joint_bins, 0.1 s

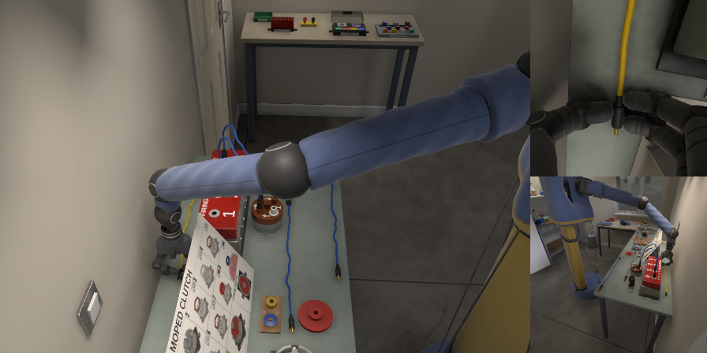R joints 76 38 129 52 61 6 44, 535 -968 8, 5 4 -100, -64 77 0, 11, tips 0 -18 157, 15 15 159, -15 16 159. Torso joints 922. Base. Camera 1078 -228 1193, -60 -44 -66, -59 81 -1

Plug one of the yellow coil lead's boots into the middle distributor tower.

127 128 128 128 128 128 128 43 128 129 128 128 127 128 128 127 128 128 128 128 128
